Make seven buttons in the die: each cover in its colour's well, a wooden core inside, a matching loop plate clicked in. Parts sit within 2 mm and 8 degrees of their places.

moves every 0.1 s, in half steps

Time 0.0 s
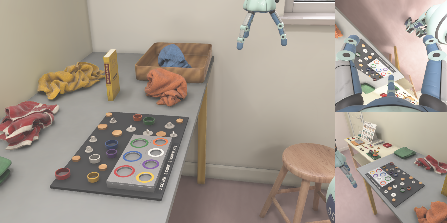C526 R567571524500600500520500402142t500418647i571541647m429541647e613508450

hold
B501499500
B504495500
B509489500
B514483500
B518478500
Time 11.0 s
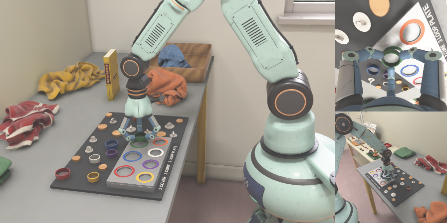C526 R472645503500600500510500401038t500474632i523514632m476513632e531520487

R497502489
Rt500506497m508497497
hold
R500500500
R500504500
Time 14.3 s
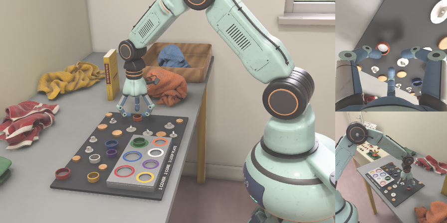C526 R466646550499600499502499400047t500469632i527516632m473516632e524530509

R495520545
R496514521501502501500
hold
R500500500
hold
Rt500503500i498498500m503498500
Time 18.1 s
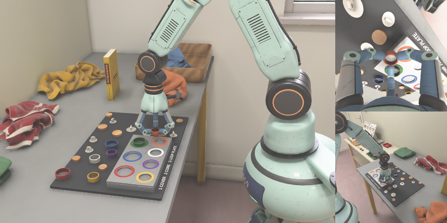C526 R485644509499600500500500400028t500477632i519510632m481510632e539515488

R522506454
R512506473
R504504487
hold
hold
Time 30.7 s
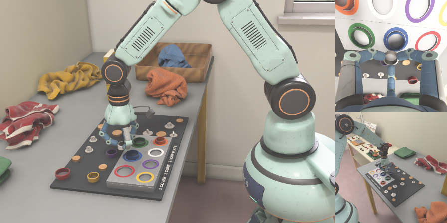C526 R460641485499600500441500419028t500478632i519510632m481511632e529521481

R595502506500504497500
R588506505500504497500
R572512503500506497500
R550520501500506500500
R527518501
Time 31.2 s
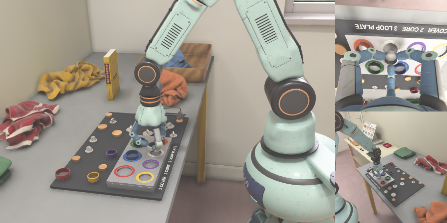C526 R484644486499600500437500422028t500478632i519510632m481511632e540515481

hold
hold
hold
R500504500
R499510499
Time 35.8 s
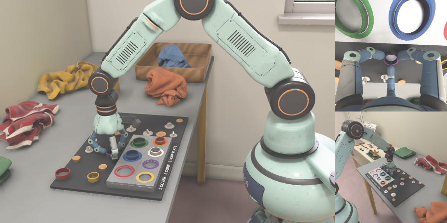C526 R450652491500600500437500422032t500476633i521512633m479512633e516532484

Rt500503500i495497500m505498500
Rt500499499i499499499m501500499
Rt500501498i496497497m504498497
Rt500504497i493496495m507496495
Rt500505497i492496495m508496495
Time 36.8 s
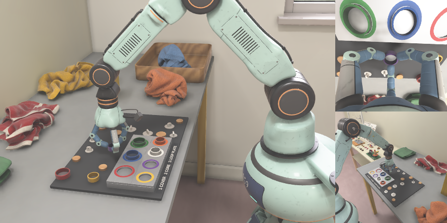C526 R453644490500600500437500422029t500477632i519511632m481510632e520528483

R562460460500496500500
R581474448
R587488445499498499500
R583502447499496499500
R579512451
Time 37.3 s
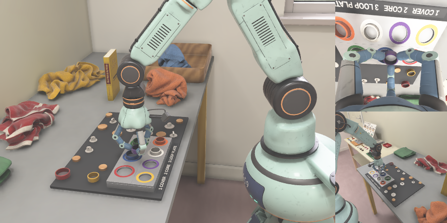C526 R472640477499600500439500420029t500477632i519511632m481510632e536517478

R563520461500498497500
R539526474500498497500
R520524486500498500500
R507512496
hold
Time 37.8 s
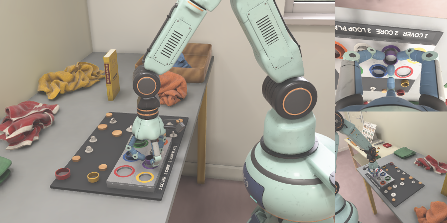C526 R482645470500600500441500420029t500477632i519511632m481510632e538516475

hold
hold
R500504500
R499510499
R499514499
R500516500
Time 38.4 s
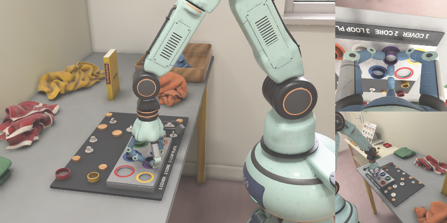C526 R482647470500600500441500419029t500477632i519511632m481510632e537517475

hold
R500504500i493495497m507495496
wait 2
Rt500503499i495497497m505497497
Rt500501500i498499499m502499499
Rt500499500i501501500m499501500
Rt500497500i503502500m497502500
Rt500495500i504503500m496503500
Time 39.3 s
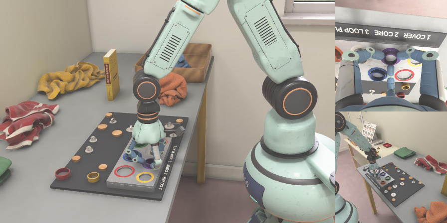C526 R482648470500600500441500419032t500474632i521511632m479511632e536517475

Rt500492501i508505500m492505500
Rt500495500i506504500m494504500
Rt500498500m497503500
R500498500
R497488500
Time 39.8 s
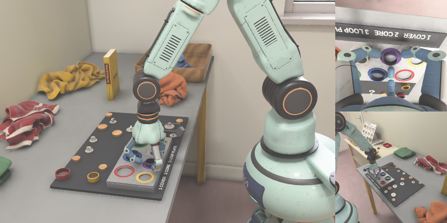C526 R482648470500600500441500419048t500468632i528516632m473516632e536517475

R492478500
R469476498
R446482495
R422488494
R407494493
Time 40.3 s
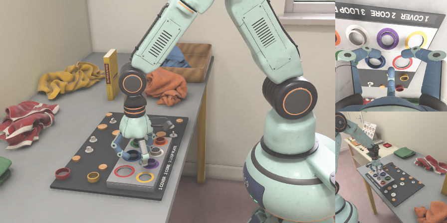C526 R471643469500600500441500419048t500468632i528516632m473516632e533519475

R402498491
R399500491500500500500
R401500493
R399500491
R402502491
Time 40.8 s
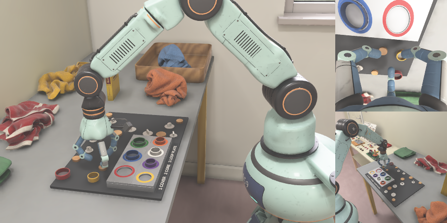C526 R444642467501600500441501419048t500468632i528516632m473516632e516532474

R402502491
R404506493
R412514493
R433524494
R459528496
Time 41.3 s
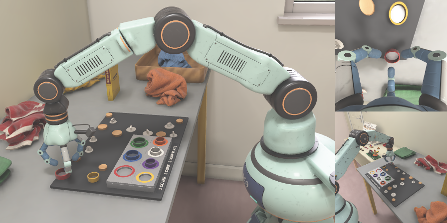C526 R422645466501600501441501420048t500468632i528516632m473516632e501552473

R480518497
R494506500
hold
hold
R500510500
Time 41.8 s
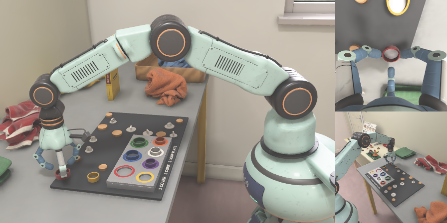C526 R418648465500600500441501420048t500468632i528516632m473516632e499555473

R501518501
R501518501
R500514500
hold
hold
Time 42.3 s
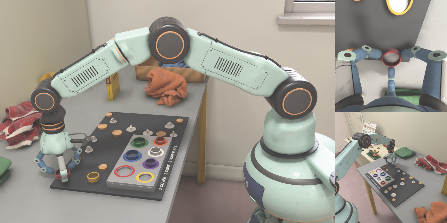C526 R418652465500600500441500420048t500468632i528516632m473516632e498557473

hold
Rt500504500i496497500m504498500
hold
hold
Rt500506500i496498500m504498500
Rt500502500i498500500m501499500
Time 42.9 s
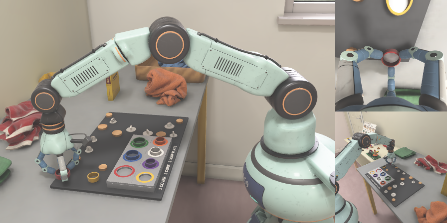C526 R418652465500600500441500420040t500472633i524514632m476514632e498557472

Rt500504499i495498498m504497498
Rt500505497i492495496m507495496
Rt500506497i492495495m508495495
R501496501i493495496m508496496
R501488501
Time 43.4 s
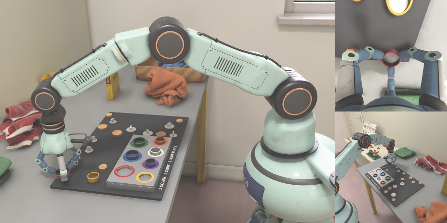C526 R418652465500600500441500420037t500474632i523514632m477513632e499556473

R510476498
R525468497
R547468498
R571476496
R586486495
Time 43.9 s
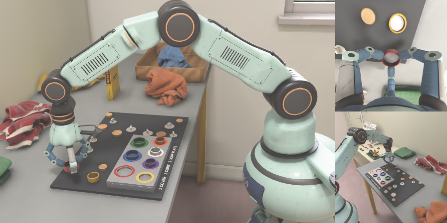C526 R428645465500600500441500420037t500474632i523513632m477514632e506544472

R590494493
R588498493
R589500495
R588500496
R579500496
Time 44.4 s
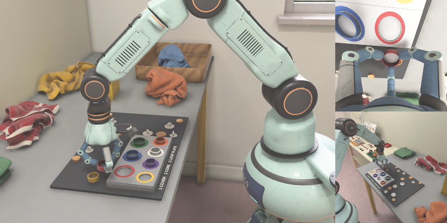C526 R452644463499600500441500420037t500474632i523513632m477514632e521528472

R565502494
R549506495
R530506498
R513502501
hold
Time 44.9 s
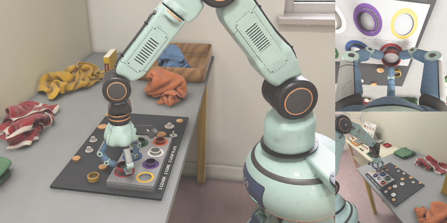C526 R464645462500600500441500419037t500474632i523513632m477514632e527523472

hold
hold
R500504500
R500510500
R500514500
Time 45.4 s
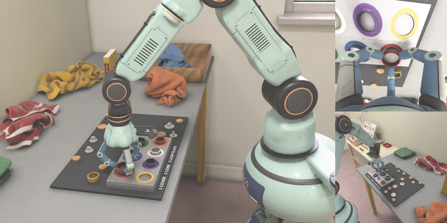C526 R464646462500600500441500419037t500474632i523513632m477514632e526524472

R501516499
R501510499
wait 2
Rt500503499i497497499m504498499
Rt500499500i499500500m501500500
Rt500498500i502501500m498501500
Rt500496500i503502499m497502500
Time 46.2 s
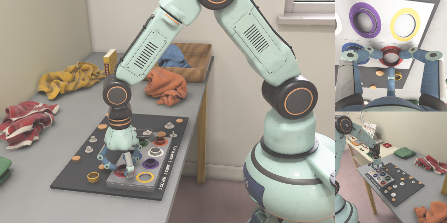C526 R464648462500600500441500419040t500472632i524514632m476514632e525524472

hold
Ri502501500
Rt500499500
Rt500499500m499500500
R499496501i501500501
R499486501
R490480499
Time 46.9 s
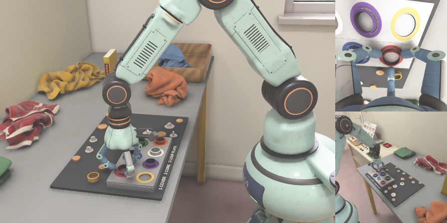C526 R463647462500600500441500419047t500468632i527516632m473516632e526524472

R473476496
R452480495
R433490494
R428502494
R429510492
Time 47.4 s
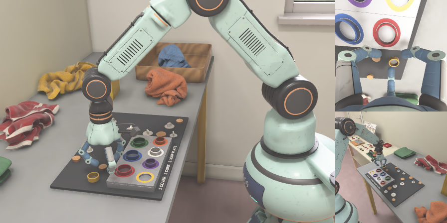C526 R450643461501600500441501419047t500468632i527516633m473516632e520529471

R443518495
R465526496
R483524497
hold
R500502500
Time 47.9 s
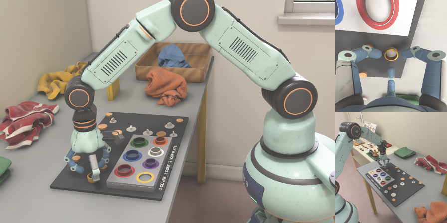C526 R441648460500600500441501420047t500468632i527516633m473516632e513537470

hold
hold
R500502500t500501500i498499499m502499499
R501506501t500505499i493496497m507496497
R501512501t500501500i498499499m502499499
R500516500t500505498i493496497m507496498
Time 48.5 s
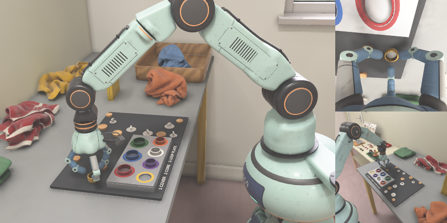C526 R441649460500600500441500420039t500471632i523513631m477513630e512537470

R500516500t500500501i501501502m498501502
R500512500i502501502m498501502
hold
hold
hold
Rt500506500i496498500m504498500
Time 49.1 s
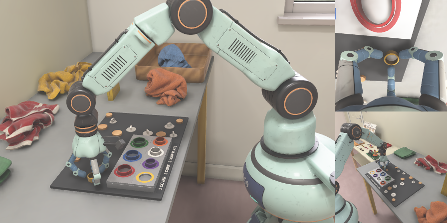C526 R441652460500600500441500419040t500472633i524514632m476514632e511538470

hold
Rt500505500i496498500m504498500
Rt500503500i496498500m504498500
Rt500503500i496498500m504498500
Rt500499499i499499499m501499499
Rt500501498i496497497m504498497
Rt500504496i493496495m507496495
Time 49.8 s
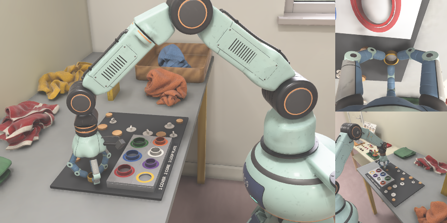C526 R441652460500600500441500419029t500477632i520511632m480511632e511538470

R500496500i492496495
R500486500t500504498
R507470498500498500500i493496497
R517454497
R542454494500498500500
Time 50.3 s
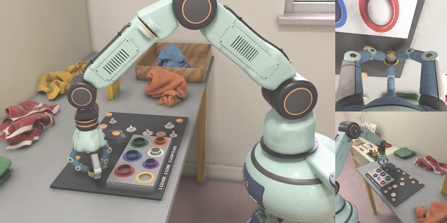C526 R443645460500600500441500419028t500478632i519511632m481511631e515534470

R575470489500498500500
R595484486500496500500
R600494486
R597500486500498497500
R590504488500498497500
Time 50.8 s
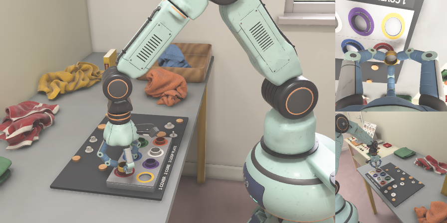C526 R464641457499600500443500418028t500478632i519510632m481511631e531521470

R575510489499496499500
R548520494
R524520495501498499500
R508512497
hold
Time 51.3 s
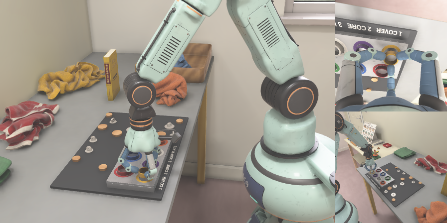C526 R479645454500600501445500416028t500478632i519510632m481511631e536518469

hold
hold
R500504500
R501508501
R501514501
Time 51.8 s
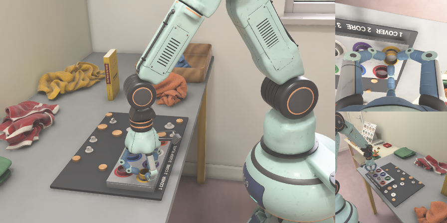C526 R479646454500600501445501416028t500478632i519510632m481511631e535518469

R500516500
hold
hold
hold
R500502500t500503499i495497497m505497498
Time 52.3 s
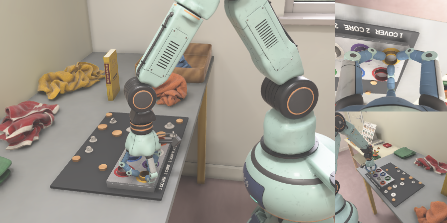C526 R479648454500600501445500416028t500478632i519510632m481510631e534519469

Rt500501499i498499499m502499499
Rt500499500i501501500m499501500
Rt500497500i503502500m497502500
Rt500497500
Ri502501500
Ri502501500
Rt500499501m499501501
R500498500
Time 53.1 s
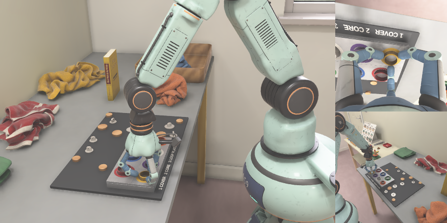C526 R479648454500600501445500416036t500474632i523513632m478512632e534519469

R499488501
R493478504
R473476513500494500500i500501501
R451482527500488500500
R431488539500486500500
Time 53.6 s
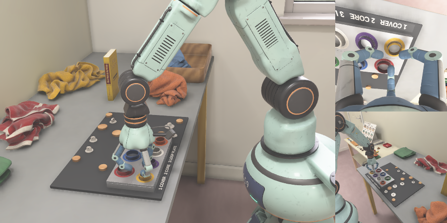C526 R473643458500600501449500414037t500473633i523514633m477513632e533519471

R417494545500486500500
R413498549500486500500
R413500549500488500500
R414500548500488500500
R413500549501486501500
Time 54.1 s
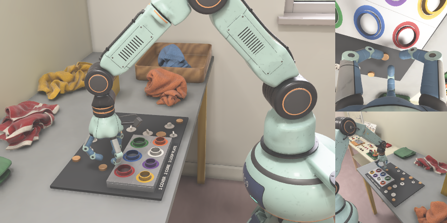C526 R453642469501600500459500409037t500473633i523514633m477513632e520528475

R412500551501486501500
R413502549501486501500
R416508546500486503500
R423514542499486501500
R444524532500488500500
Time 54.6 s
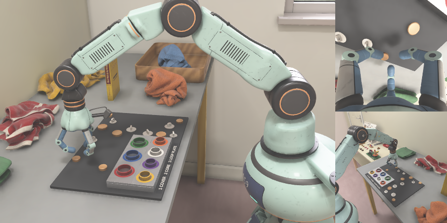C526 R428644484501600500473500404037t500473633i523514633m477513632e506544481

R463530520501488501500
R485518510500492503500
R497506503
R500500500
hold
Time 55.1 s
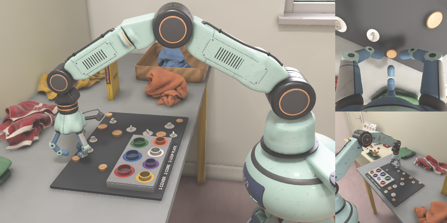C526 R423648487500600500479500402037t500473633i523514633m477513632e502550483

R500502500t500501500i499499500m501500500
R501514499t500503499i496497498m503498499
R501524499t500501500i500499500m501500500
R500524500t500502499i497498499m503499499
R500518500t500500501i500500501m500500501
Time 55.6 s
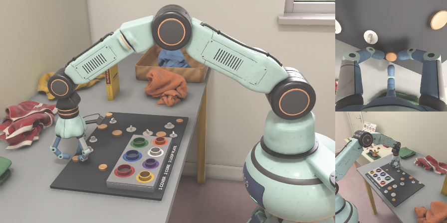C526 R423651487500600500479500402033t500475632i521512632m479512632e501551483

R500510500
hold
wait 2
Rt500505500i495497500m505497500
hold
Rt500505499i495497499m505497499
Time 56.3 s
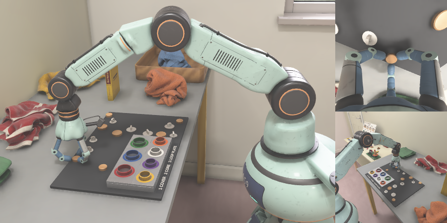C526 R423653487500600500479500402026t500479633i518510633m482510633e501552483

Rt500504499i495497499m505497499
Rt500504500i495497500m502499500
Rt500500499i498499499m502499499
Rt500501498i496498497m505497497
hold
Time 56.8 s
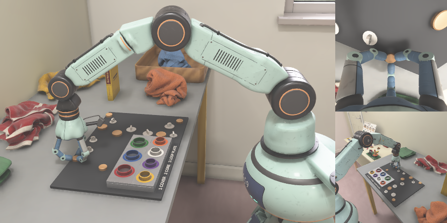C526 R423653487500600500479500402020t500480632i515508632m484509633e501552483

R500496500t500502498
R501488499t500503498m504497497
R508472497t500504498i496497497m505497497
R523458494i495497496m506496496
R545456488t500505497i495496496
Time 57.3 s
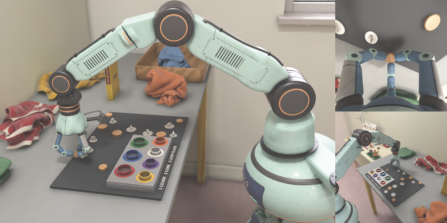C526 R425647486500600500479500402020t500480632i515508632m485508632e504547482

R572466481
R590478476
R597490475
R597498475
R599500473
